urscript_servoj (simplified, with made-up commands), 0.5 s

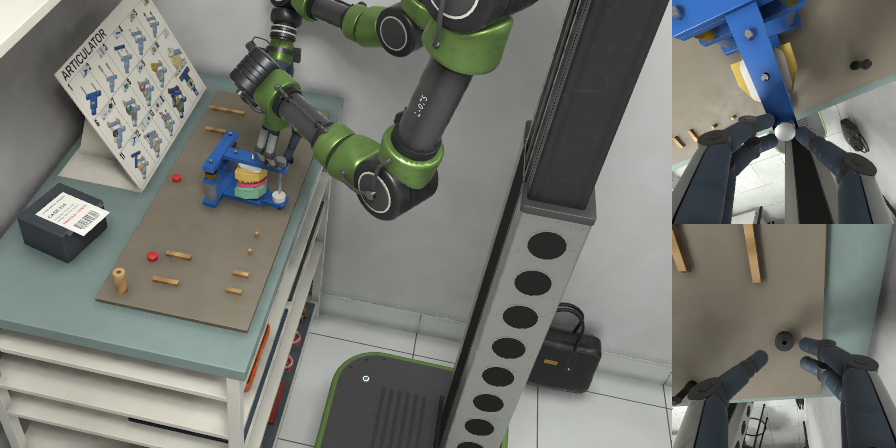R joints 31 15 70 35 -106 61, 482 -396 927, 0 0 -100, 1 -100 0, 34, tips 0 -26 146, 12 25 147, -12 25 146. L joints -35 6 93 39 -93 100, 396 -81 995, 1 1 -100, -49 -87 -1, 20, tips 0 21 145, 12 -19 147, -12 -13 145. Torso joints 831. Base. Camera 102 1089 1947, 10 -72 -68, -97 -21 8
right: servoj([0.5493, 0.2555, 1.2265, 0.6037, -1.8461, 1.0655])
right: rq_move(186)
right: set_thumb([0.000, -0.026, 0.146])
right: set_index([0.012, 0.025, 0.147])
right: set_middle([-0.012, 0.025, 0.146])
left: servoj([-0.6074, 0.1073, 1.6187, 0.6852, -1.6275, 1.7423])
left: rq_move(214)
left: set_thumb([0.000, 0.021, 0.145])
left: set_index([0.012, -0.019, 0.147])
left: set_middle([-0.012, -0.013, 0.145])
set_torso([0.831])
set_base([0.000, 0.000, 0.0000])

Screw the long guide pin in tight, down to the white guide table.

right: servoj([0.5488, 0.2570, 1.2239, 0.6034, -1.8450, 1.0653])
right: rq_move(187)
right: set_middle([-0.012, 0.024, 0.146])
left: servoj([-0.7159, -0.0351, 1.7824, 0.2114, -1.0786, 2.8125])
left: rq_move(218)
left: set_thumb([0.000, 0.019, 0.145])
left: set_index([0.012, -0.016, 0.146])
left: set_middle([-0.012, -0.014, 0.146])
set_base([0.000, 0.000, 0.0001])
